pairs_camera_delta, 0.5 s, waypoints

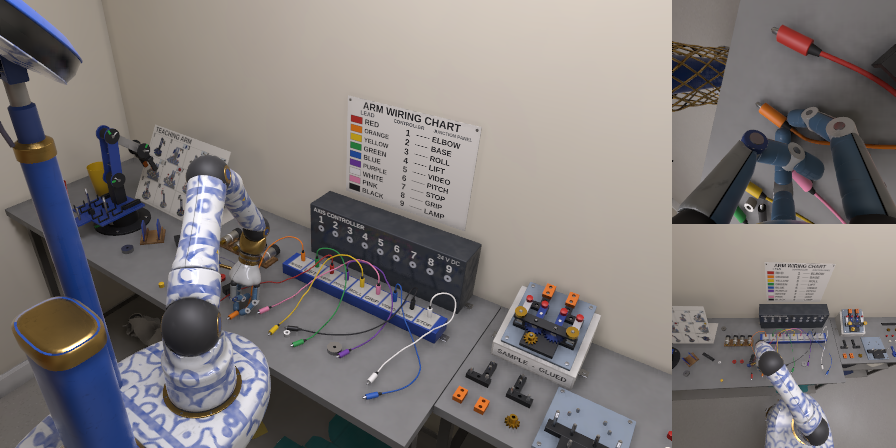R -283 246 1538, -25 94 24, 61 -5 79, 22, tips 0 29 102, 12 6 145, -13 6 146. Base. Camera 1841, 1 -85 -53

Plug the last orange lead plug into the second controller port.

position x=-1 y=+7 z=+3 rotation rx=+0.0 ry=+0.0 rz=+0.0 grip=+5 thumb thumb_x=+0 thumb_y=+0 thumb_z=-1 index index_x=-3 index_y=+5 index_z=+1 middle middle_x=+3 middle_y=+4 middle_z=+1 | base forward=+0 left=+0 turn_left=+0.0
